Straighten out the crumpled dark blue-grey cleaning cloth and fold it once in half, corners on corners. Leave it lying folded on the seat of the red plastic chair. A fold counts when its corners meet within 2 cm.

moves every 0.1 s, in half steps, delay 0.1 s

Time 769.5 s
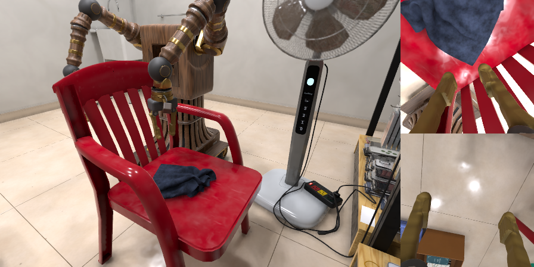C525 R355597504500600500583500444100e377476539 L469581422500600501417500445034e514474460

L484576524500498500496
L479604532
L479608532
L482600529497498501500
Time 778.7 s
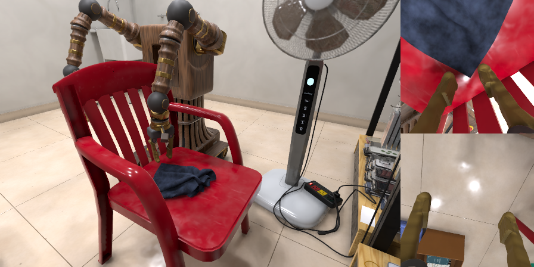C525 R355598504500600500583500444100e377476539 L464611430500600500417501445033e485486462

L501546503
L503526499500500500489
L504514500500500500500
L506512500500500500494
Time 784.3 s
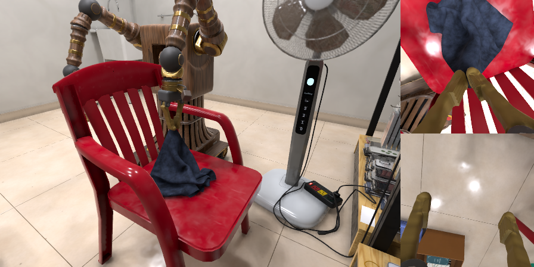C525 R355598504500600500583500444100e377476539 L478572420498600492438493421001e499459473

L550380472496468509500
L551382473496468509500e535470527
L554384476497468512500e532474523
L560390479497468512500e531480521
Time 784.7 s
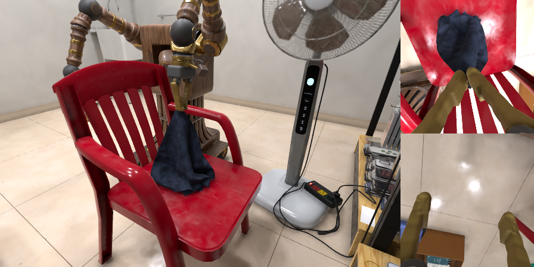C525 R355598504500600500583500444100e377476539 L485554415495599490453488412001e508450480

L567396481496468509500e533482520
L577404485496470509500e536486517
L586412489496470509500
L595422494496468509500
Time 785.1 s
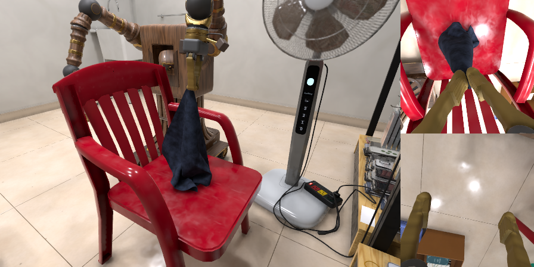C525 R355598504500600500583500444100e377476539 L495537412491599487470484406001e516445486

L602430497496468509500
L610436500496468509500
L613440502498468510500
L614442504496470509500
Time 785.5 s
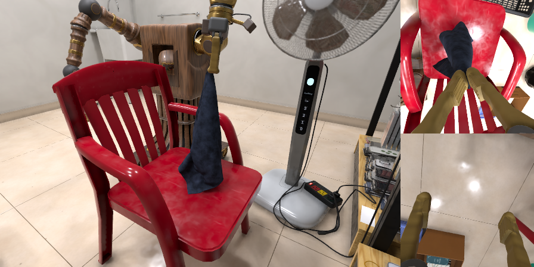C525 R355598504500600500583500444100e377476539 L510526411488598483487481403001e525441492

L614442504496470509500e535504505
L614442504497470507500e512504498
L608446504499470508500e491504490
L578460503498478506500e481506482
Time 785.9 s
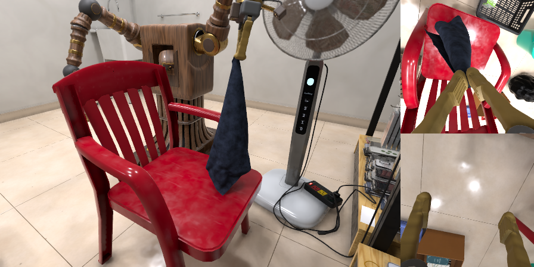C525 R355598504500600500583500444100e377476539 L528517411485597479505479402001e533440497

L546474503e481506477
L518488503
L507494503500498500500
hold
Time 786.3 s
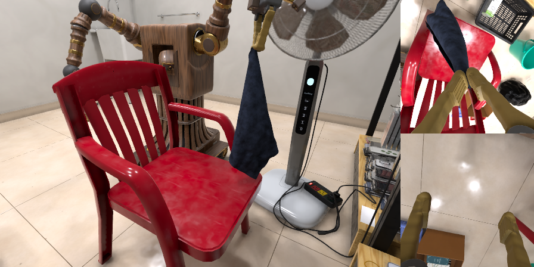C525 R355597504500600500583500444100e377476539 L538512411485596477514479403001e533439498

hold
hold
hold
hold
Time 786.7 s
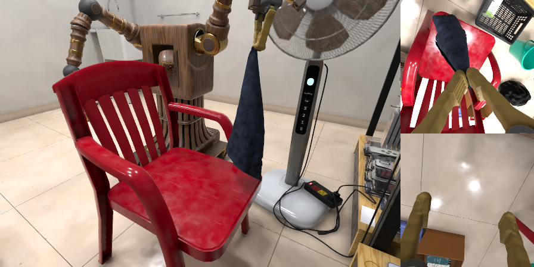C525 R355598504500600500583500444100e377476539 L538512411485596477515479403001e533439498

hold
hold
hold
hold
